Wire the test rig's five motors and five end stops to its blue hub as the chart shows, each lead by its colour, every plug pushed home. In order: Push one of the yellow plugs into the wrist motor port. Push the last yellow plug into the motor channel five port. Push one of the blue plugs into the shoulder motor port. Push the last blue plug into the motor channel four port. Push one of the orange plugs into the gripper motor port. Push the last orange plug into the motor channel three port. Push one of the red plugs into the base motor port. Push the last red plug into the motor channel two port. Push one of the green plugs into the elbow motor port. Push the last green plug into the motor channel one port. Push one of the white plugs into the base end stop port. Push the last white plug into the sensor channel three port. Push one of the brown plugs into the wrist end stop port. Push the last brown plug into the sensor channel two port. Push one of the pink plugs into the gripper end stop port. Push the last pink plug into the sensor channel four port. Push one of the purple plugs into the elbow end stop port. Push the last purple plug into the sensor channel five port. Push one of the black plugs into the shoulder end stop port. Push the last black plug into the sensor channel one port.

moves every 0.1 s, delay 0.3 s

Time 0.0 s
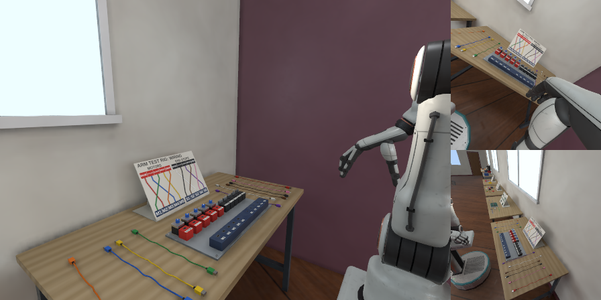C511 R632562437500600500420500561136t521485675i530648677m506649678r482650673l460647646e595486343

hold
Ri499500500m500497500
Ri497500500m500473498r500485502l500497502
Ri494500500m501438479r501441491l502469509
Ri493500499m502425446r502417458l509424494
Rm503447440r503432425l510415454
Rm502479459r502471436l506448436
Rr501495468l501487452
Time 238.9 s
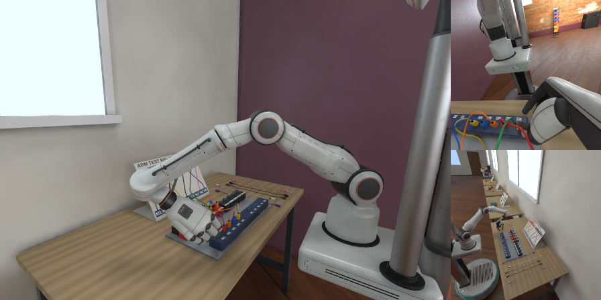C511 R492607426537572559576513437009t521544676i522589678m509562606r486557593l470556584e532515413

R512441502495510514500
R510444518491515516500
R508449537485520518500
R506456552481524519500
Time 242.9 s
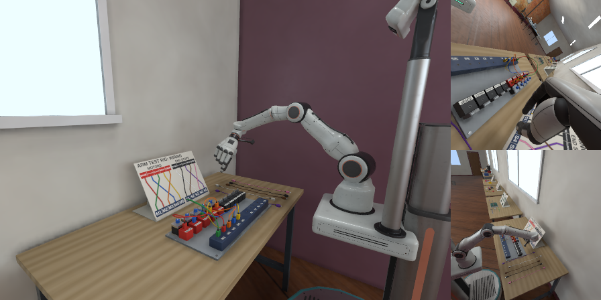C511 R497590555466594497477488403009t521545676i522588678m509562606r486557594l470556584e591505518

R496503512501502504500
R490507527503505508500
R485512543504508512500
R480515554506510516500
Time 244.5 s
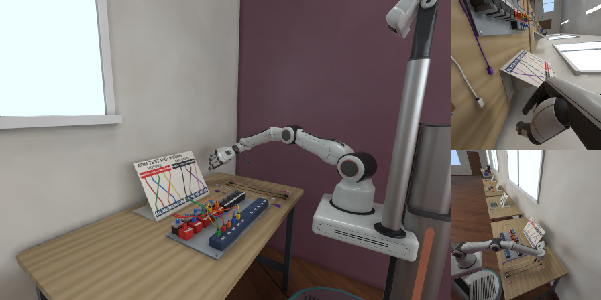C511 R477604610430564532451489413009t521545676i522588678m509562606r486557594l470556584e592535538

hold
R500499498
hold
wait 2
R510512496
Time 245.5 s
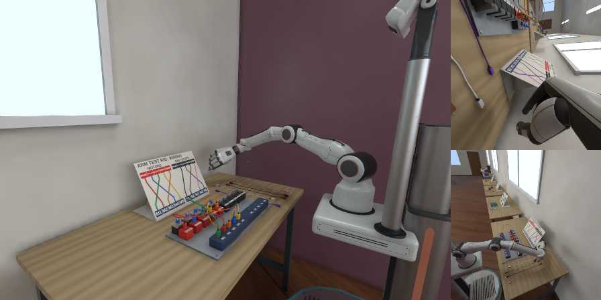C511 R478606609430564532451490414009t521545676i522588678m509562606r486557594l470556584e592533538

R514535493
R506524496
R502516498
R500508499
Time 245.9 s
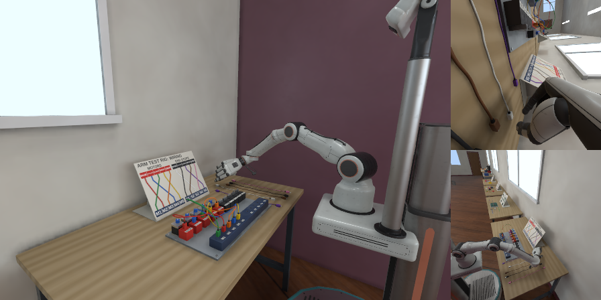C511 R488623604430564533450489414009t521545676i522588678m509562606r486557594l470556584e595531539

hold
Rt506498501
Rt507497501
Rt506499501i500498500
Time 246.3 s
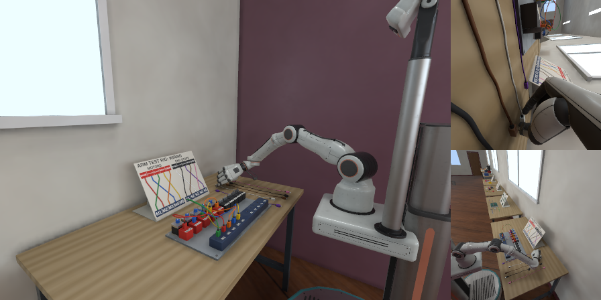C511 R490632603430563533450490414007t517547676i522588678m509562606r486557594l470556584e595534540

Rt505502501i500496500
Ri501496500
Rt505503501i501495500
Rt505504501i501494500
Rt505505501i501494500
Rt505506500i501492499
Rt504508499i501491499
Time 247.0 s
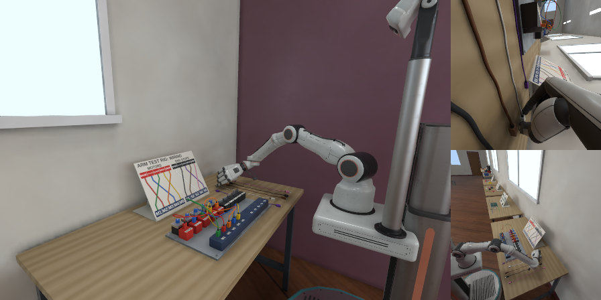C511 R490632603430563533450490414004t517548676i522586679m509562606r486557594l470556584e595534540

Rt504506499i501493499
Rt505509498i502490497m500500498r500500499l500500499
Rt505515495i503484494m500499495r500500496l500500496
Rt506520493i504479492l501500496
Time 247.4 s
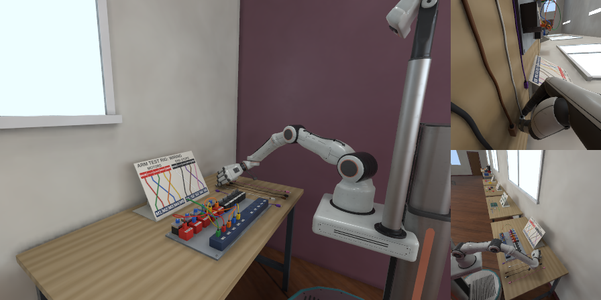C511 R490632603430563533451490414000t517552677i522583680m509562606r486557594l470556584e595535540

Rm500500495r500500496l501501496
Rm500500495r500500496l501501496
Rt505518494r500500496
Rm500500496r500501496l500501497
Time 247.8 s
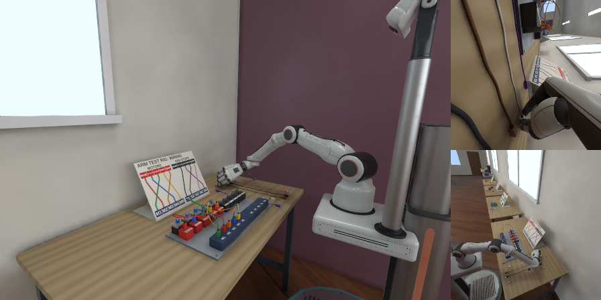C511 R490632603430563532451489414000t518554676i522582679m509562601r486557591l470556581e595535540

Rm500500496r500501496l500501497
R501503499t505521493i504476491m500500496r500501496l500501497
R501498499t505524492i504474490m500500496r500501496l500501497
R501489499i504473489m500501496
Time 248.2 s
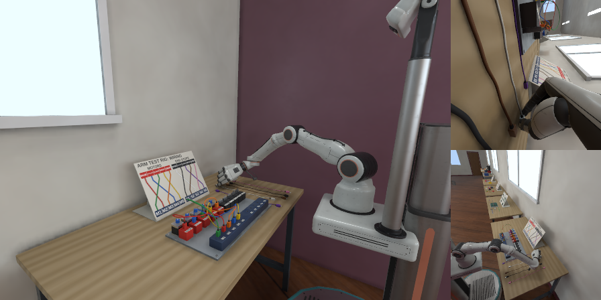C511 R490632603430563532451489414000t518554676i523582679m509562596r486557586l470557577e595535540

R501471499i505473489r499502498l500501498
R501452499t505523492i504476491m500502498
R501438499t506526491i505475490m500501499r499502499
R502430498t506523492i504477491r500502499
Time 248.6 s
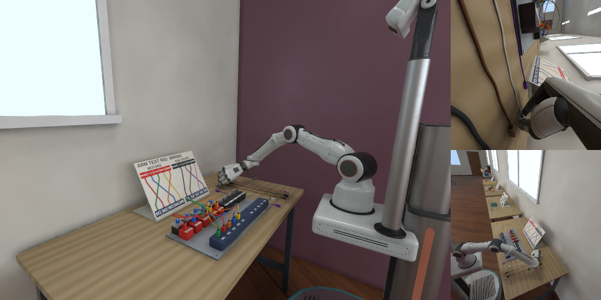C511 R490631603430564532451489414000t518553677i522581679m509563591r486558581l469559573e595534540

R505425496t506526491i504474490
R511425493
R517432489
R523436486
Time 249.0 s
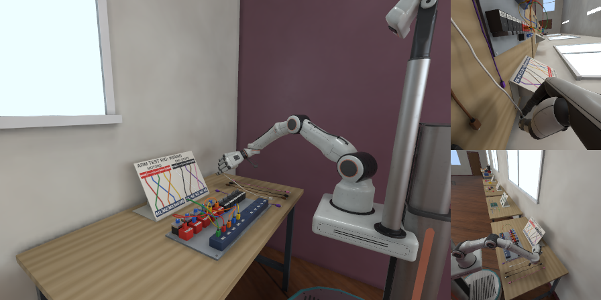C511 R490606603430564533450490414000t517553677i524580679m509564589r486560580l469559572e598519534

R530443481
R536448477
R543457473
R548462471
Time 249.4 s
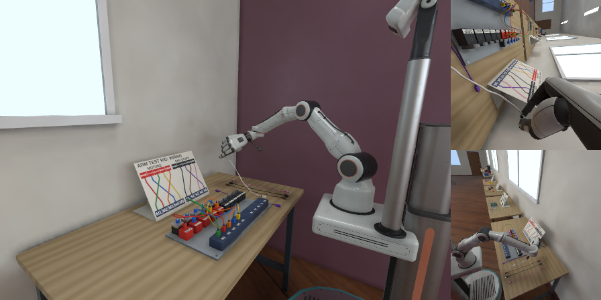C511 R497577598430564533450490414000t517553677i523580679m509564589r486561579l469559572e606501524

R547469471
R543473473
R537478477
R532481480
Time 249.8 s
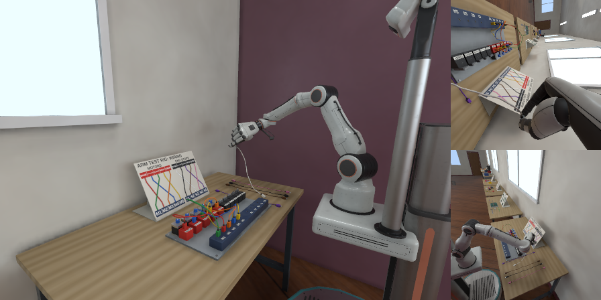C511 R514557587430563533450490414000t517553677i523580679m509564589r486561579l469559572e619484509

R525484484
R519485489
R512484493
R507482497499500501500
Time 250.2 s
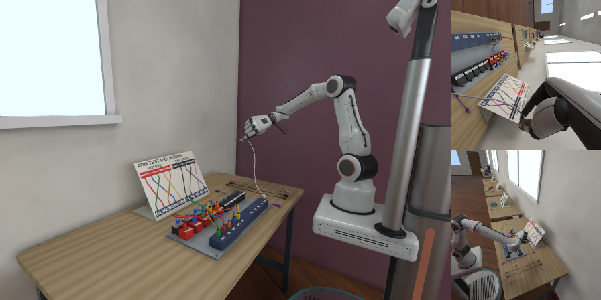C511 R530547576430563533450490414000t517553677i523580679m509564589r486561579l469559572e628476494

R509477504497506510500
R514472510495513520500t506519494i503481493
R517474515493518527500t507521493i504479492
R515479519492521529500t507524492i504477491
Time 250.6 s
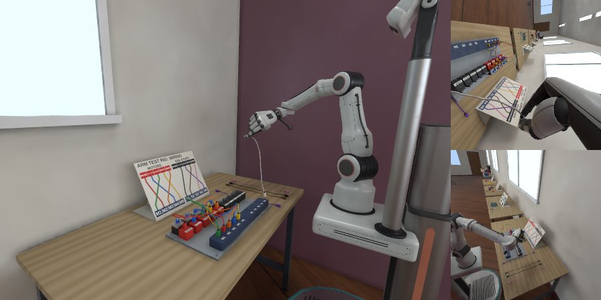C511 R536540572430563533450489414000t517553677i523580679m509564589r486561579l469559572e631474489

R513485522492523529500t506526491i504474490
R511490522493524528500t506526491
R507496520494524526500
R503500517494524523500
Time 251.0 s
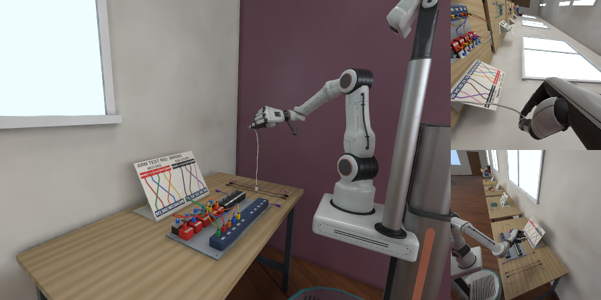C511 R541529578421543545440466427000t518553677i523580679m509564589r486561579l469559572e636472482

R501502516494524519500
R498502515495524516500
R494503515495523514500
R491503515495523513500
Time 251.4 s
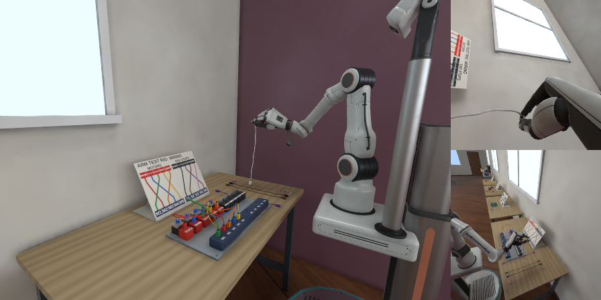C511 R546523589432516571440433457000t517553677i523580679m509564589r486561579l469559572e636472480

R489504515494524511500
R487503514493524510500
R485503514492524509500
R484504515490525509500
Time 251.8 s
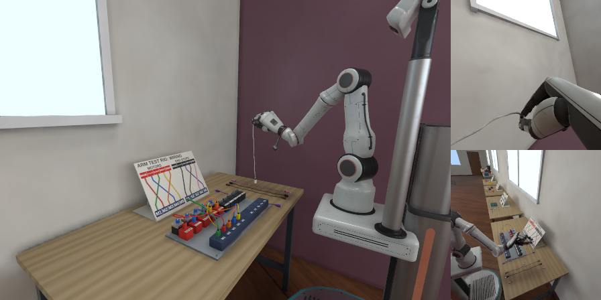C511 R546524596453510588445419480000t517553677i523580679m509564589r486561579l469559572e632472481

R483504514488525509500
R483504513487524509500
R485505513484524510500
R487506512480523512500
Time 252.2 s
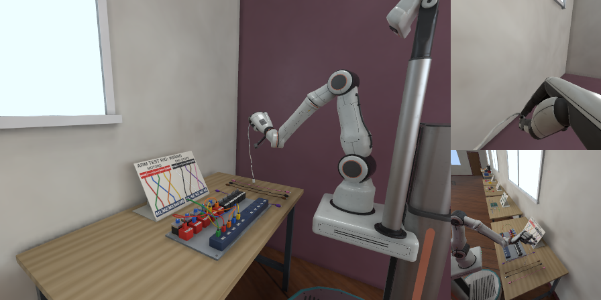C511 R542526605489517598458410511000t517553677i523580679m509564589r486561579l469559572e623474485

R488506510478522514500
R489508507475520517500
R490510505472518519500
R492509502471514519500
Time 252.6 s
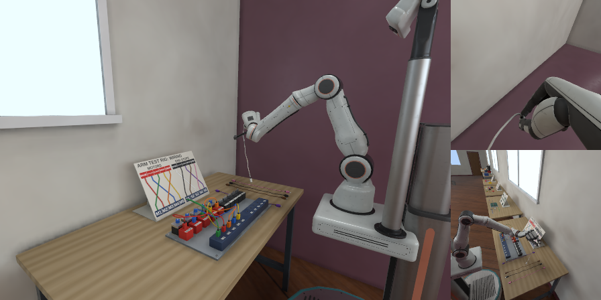C511 R537529611517540590484411543000t517553677i523580679m509564589r486561579l469559572e610479488

R493509500472511518500
R494508497474507517500
R495507495477504516500
R497504495484502511500
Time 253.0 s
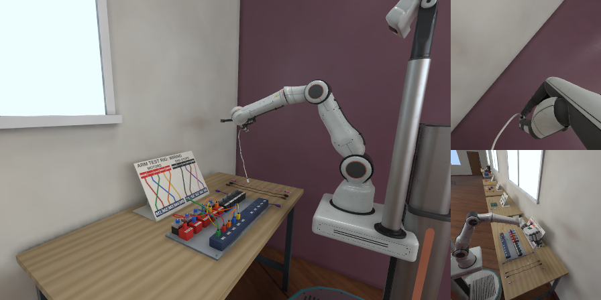C511 R533536612521576561522435573000t517553677i523580679m509564589r486561579l469559572e602483492

R498502496492500506500
R498504495497500502500t507522493i504478492
R499507491499500501500t507515496i503485495m500500499r499501499
R497515484t506513497i502488496
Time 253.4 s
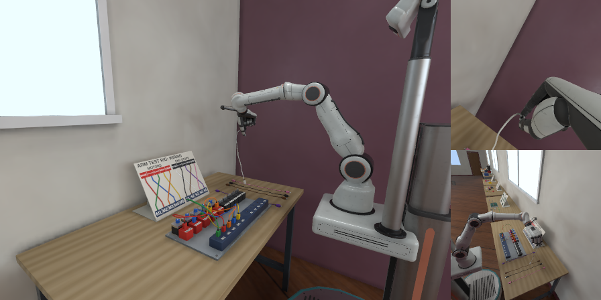C511 R530540609506594534539466586000t517553677i523580679m509564589r486561579l469559572e601485496

R496521477500500502500
R495526470499501507500t504514496
R495528463497502513500t504516495i502486495m500500501
R495526455494502519500t504518494i502484494
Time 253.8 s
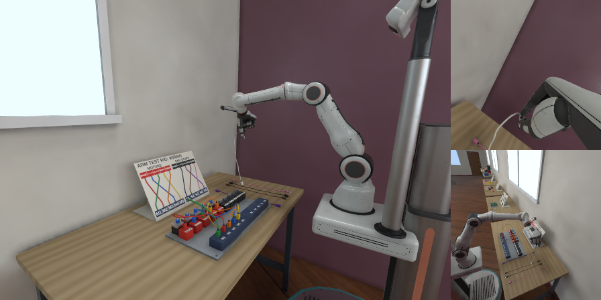C511 R528543606502595530540472587000t518552677i523580679m509564589r486561579l469559572e602484495

R495522449493502524500t504520493i503481493
R494521442492503528500t505522492i504479492
R492522437491504529500t505524491i504477491
R490528432492505528500t505526491i504474490
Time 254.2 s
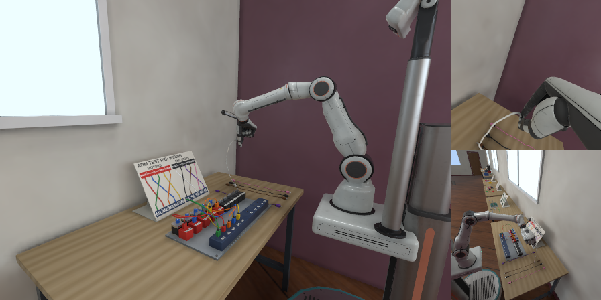C511 R524555592489595528545479587000t519552677i523581679m510564589r485562579l469559572e608479487

R489534430493506526500
R489538432494506521500
R489540437496505516500
R488543441498504511500
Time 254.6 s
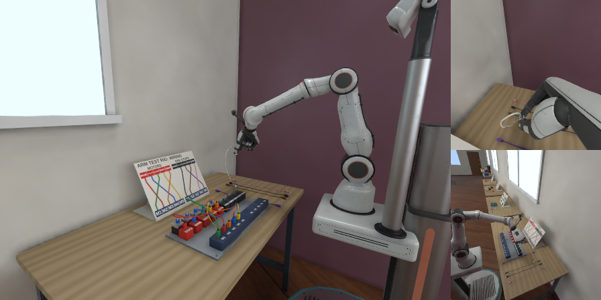C511 R517566562448582523553511584000t518553677i523580679m510564589r485562579l469559572e622473476

R487544444501504505500
R487542450503504499500
R487540457505503494500
R489540465507502490500
